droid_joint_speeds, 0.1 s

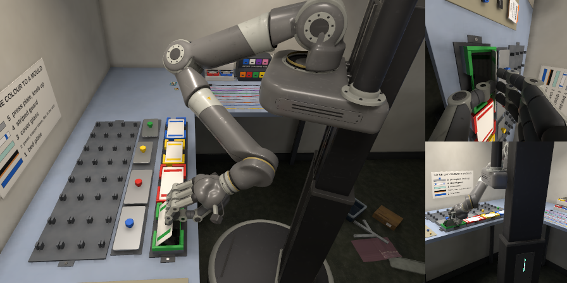R joints 0 108 41 131 48 -130 -3, 327 320 74, 73 30 -61, 58 20 79, 0, tips 0 -12 176, 30 8 178, 0 8 178, -30 10 177. Torso joints 991. Base. Camera 82 784 712, 24 -77 -59, -95 -32 4

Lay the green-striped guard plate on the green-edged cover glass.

[-0.02, -0.16, 0.09, 0.05, 0.12, 0.36, -0.17, 1.00, 0.000, -0.020, 0.010, 0.000, 0.011, 0.009, 0.000, 0.019, 0.000, 0.000, 0.000, 0.000, 0.000, 0.000, 0.000, 0.00]
